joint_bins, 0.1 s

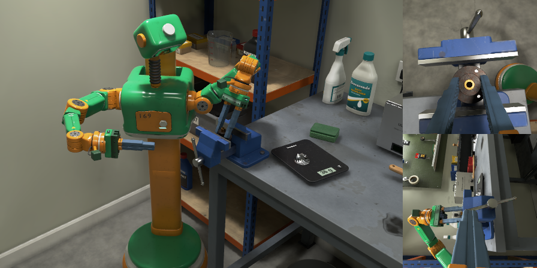R joints 105 21 -113 47 19 72 0, 456 48 1021, -8 99 -7, -1 -7 -100, 0. L joints 3 132 17 84 -32 89 -35, 342 266 1016, 31 -31 -90, -71 -71 0, 31. Torso joints 632. Camera 1660 280 1765, -86 -6 -50, -7 100 1

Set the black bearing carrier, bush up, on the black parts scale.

128 128 128 128 128 128 128 0 124 133 132 117 132 135 126 75 128
